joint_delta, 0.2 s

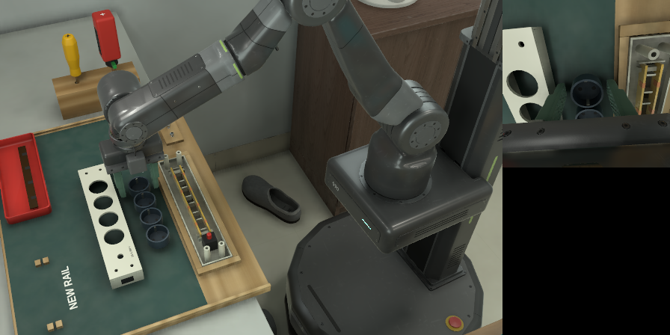R joints 7 43 70 0 66 88, 619 -131 35, 0 0 -100, -100 8 0, 56. Torso joints 302. Camera 789 701 910, -32 -63 -71, -89 45 0

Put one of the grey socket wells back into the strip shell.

R500500500500500500477
